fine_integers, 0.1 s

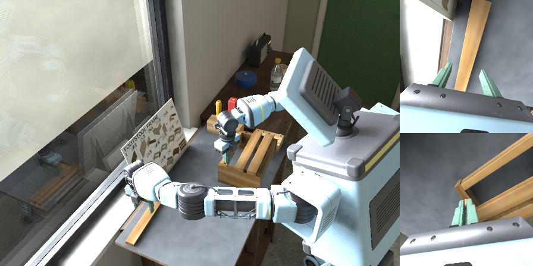R 492 95 998, -1 0 -100, 1 -100 0, 6. L 588 493 928, -1 -1 -100, -92 -39 1, 64. Base. Camera -294 955 2078, 58 -52 -62, -69 -72 -4
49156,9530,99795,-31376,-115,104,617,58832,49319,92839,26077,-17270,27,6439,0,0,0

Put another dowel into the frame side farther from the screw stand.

49014,9583,99345,-31381,-112,99,16,58838,49304,92816,26077,-17270,25,6439,5,-6,0
